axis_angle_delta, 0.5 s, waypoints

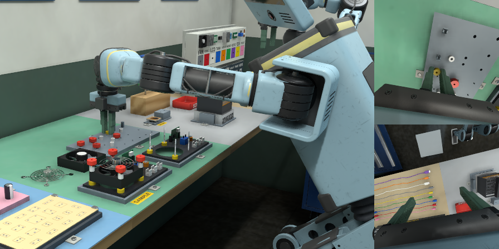R 376 -480 273, 0 0 -100, 0 100 0, 110. L 678 189 26, 0 1 -100, -100 1 0, 16. Base. Camera -185 1335 470, 43 -86 -28, -89 -46 4

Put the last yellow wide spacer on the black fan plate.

left position: -3.7 0.0 3.1; gripper: 0.0
